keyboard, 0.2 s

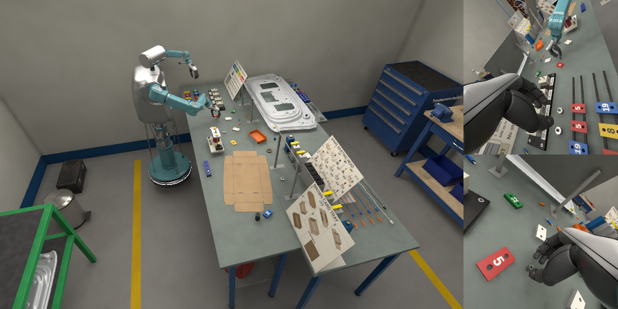R -151 1426 2032, -1 100 0, 99 1 -15, 20, tips 15 30 124, 24 64 126, 7 64 125. L -377 1223 2425, 1 100 -1, -80 1 60, 28, tips 15 -25 125, 24 -68 126, 6 -68 125. Base. Camera 1466, 0 69 73, 100 0 0

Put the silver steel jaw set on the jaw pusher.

R> f17 x9 thumb 0 5 0 index 1 -6 0 middle 0 -5 0 L> x1
